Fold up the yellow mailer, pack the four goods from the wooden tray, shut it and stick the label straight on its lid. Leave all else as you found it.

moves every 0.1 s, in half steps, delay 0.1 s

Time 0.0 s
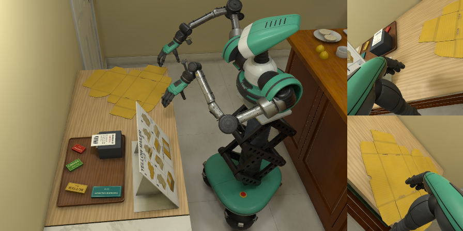C541 R491772682501600500406501465096t515488623i521606624m504606625r487607622l472604602e586709733 L497776599499600500594500535096t515512623i521394624m504394625r487393622l472396602e563773548

hold
R500494500 L500494500
R502484499e500498506 L502484499e506494511
R502472499e500490513 L503470501e511484517
R503458501e500478513 L503458501e515470518
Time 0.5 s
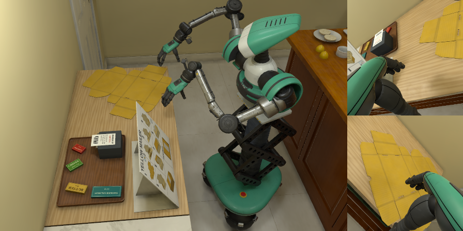C541 R491770682501600500406501465096t515488623i521606624m504606625r487607622l472604602e586709733 L497773599499600501594500535096t515512623i521394624m504394625r487393622l472396602e563773549

R503450501e500474513 L503452501e513464519
R501448502501500502500e500472511 L501448502499500503500e511460517
R500456500e499472509 L500456500e511462513
R500460500e496470508 L499460498500500500500e512462510
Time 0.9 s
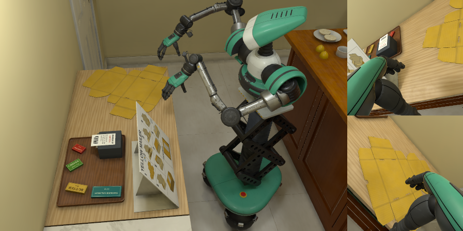C541 R491759683500600500406500465096t515488623i521606624m504606625r487607622l472604602e586704736 L498763599498600500594502535096t515512623i521394624m504394625r487393622l472396602e565765553

R499460498e496468508 L500460500e512462510
R500458500e496468508 L500458500e510460511
R500462500e496468506 L502462499e512462508
R500460500e498466505 L500462500e512462508
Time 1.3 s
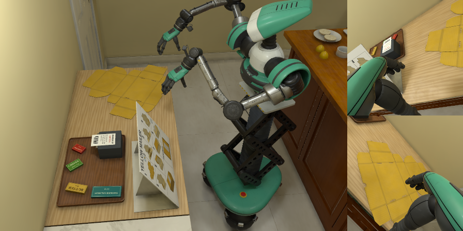C541 R491751682500600500406500465096t515488623i521606624m504606625r487607622l472604602e585698737 L497754599499600500594501535096t515512623i521394624m504394625r487393622l472396602e568757555

R500460500e498466505 L500460500e510460509
R499460498e498466505 L499460498e510460509
R500458500e497464503 L499458498e508460510
R500460500e497464503 L500462500e508462510
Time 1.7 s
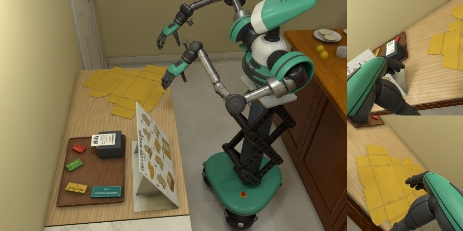C541 R491742682500600500407500465096t515488623i521606624m504606625r487607622l472604602e584690738 L497745599499600500594501535096t515512623i521394624m504394625r487393622l472396602e570748557

R500460500e497466503 L500462500e509464512
R499460498499500498500e495466504 L500460500e509462512
R499462498e497462503 L500462500e509464514
R500470500e497462503 L500472500e511470513
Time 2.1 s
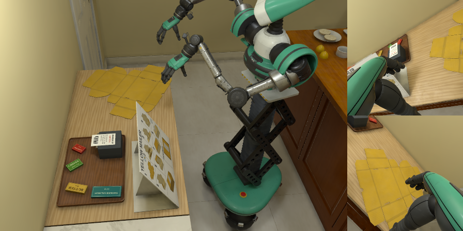C541 R491733682501600500406501465096t515488623i521606624m504606625r487607622l472604602e583683739 L497737599499600500594501535096t515512623i521394624m504394625r487393622l472396602e571740559

R500482500e499472503 L500484500e511482513
Le506496511
hold
hold
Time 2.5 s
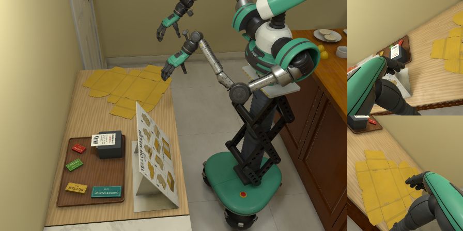C541 R491731682501600500406501465096t515488623i521606624m504606625r487607622l472604602e583677740 L497734599499600500594501535096t515512623i521394624m504394625r487393622l472396602e574736562

L499496498500500500500
hold
B500499499
B502493496
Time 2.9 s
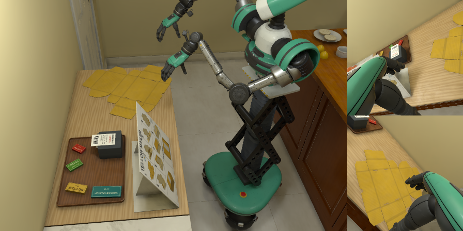C541 R491731682501600500406501465096t515488623i521606624m504606625r487607622l472604602e583678739 L497734599499600500594501535096t515512623i521394624m504394625r487393622l472396602e573736562

B505483491
B509473485
L492500512499500498500 B511463479
B513455474
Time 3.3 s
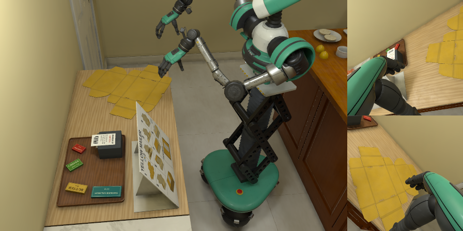C541 R489730692500600501405500468096t515488623i521606624m504606625r487607622l472604602e582678746 L492734609499600501595501532096t515512623i521394624m504394625r487393622l472396602e568736568

B515448470
B517444468
B517440466
L501500502 B517440466
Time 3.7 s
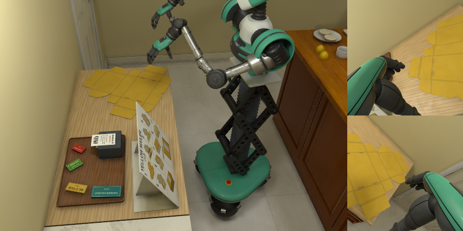C541 R481730724501600500403501476096t515488623i521606624m504606625r487607622l472604602e579678766 L477734640499600501597500523096t515512623i521394624m504394625r487393622l472396602e550736591

B517441466
B516444468
B514449471
B512457476
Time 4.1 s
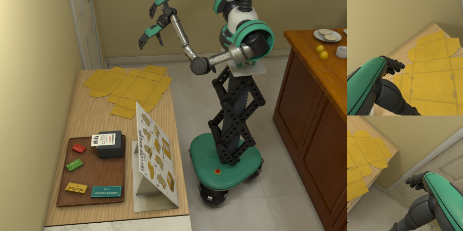C541 R477731758501600500401501486096t515488623i521606624m504606625r487607622l472604602e579678791 L464734676500600500599500514096t515512623i521394624m504394625r487393622l472396602e533736619

B510466480
B508475486
B505486492
hold
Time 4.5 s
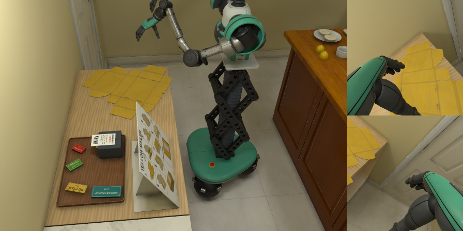C541 R476731777501600499400501491096t515488623i521606624m504606625r487607622l472604602e580678806 L460734695500600500600500508096t515512623i521394624m504394625r487393622l472396602e523736637

hold
hold
hold
hold
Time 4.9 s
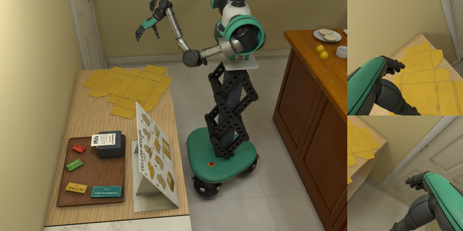C541 R476730776501600500400501491096t515488623i521606624m504606625r487607622l472604602e580678807 L460734694499600501600500508096t515512623i521394624m504394625r487393622l472396602e523736639

hold
hold
hold
hold
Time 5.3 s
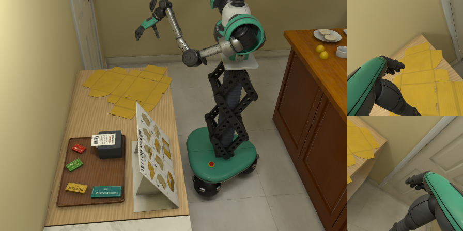C541 R476731777501600500400501491096t515488623i521606624m504606625r487607622l472604602e580678807 L459734695500600501600500508096t515512623i521394624m504394625r487393622l472396602e523736639

hold
E501501
E516507
E544519
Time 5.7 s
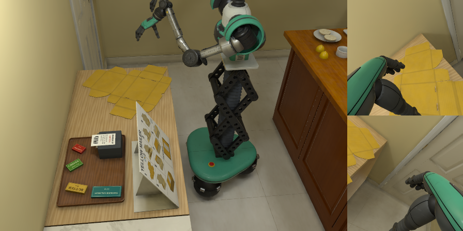C541 R476730776501600500400501491096t515488623i521606624m504606625r487607622l472604602e580678807 L460734695500600501600500508096t515512623i521394624m504394625r487393622l472396602e523736639

E579533
E607545
E620551
E615548
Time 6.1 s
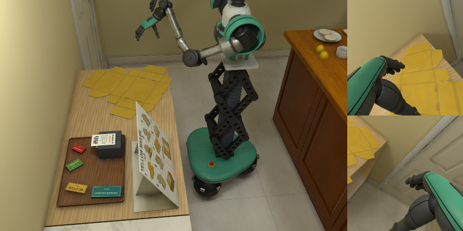C541 R476730776501600500400501491096t515488623i521606624m504606625r487607622l472604602e580678807 L460734695500600501600500508096t515512623i521394624m504394625r487393622l472396602e523736639

E591538
E556524
hold
hold
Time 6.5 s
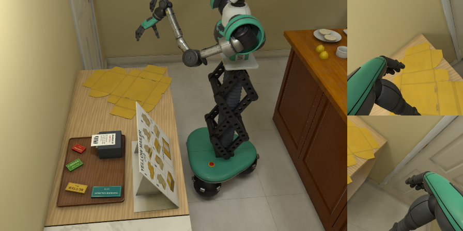C541 R476730777501600500400501491096t515488623i521606624m504606625r487607622l472604602e580678807 L459734695500600501600500508096t515512623i521394624m504394625r487393622l472396602e523736639

hold
hold
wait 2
R482522478501506506500 L483522466492508501500e490496453
R464544456503514512500 L466544433484516500500e485490406
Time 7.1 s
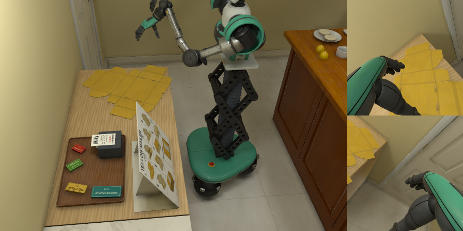C541 R476730776501600500400501491096t515488623i521606624m504606625r487607622l472604602e580678807 L460734695500600501600500508096t515512623i521394624m504394625r487393622l472396602e523736639

R455556444503516514500 L458554412482518500500e486482388
R455554444502516516500 L456554412482518500500e495484401
R457554444502516516500 L460554416482518500500e507496420
R459554446502518516500 L461552420482518500500
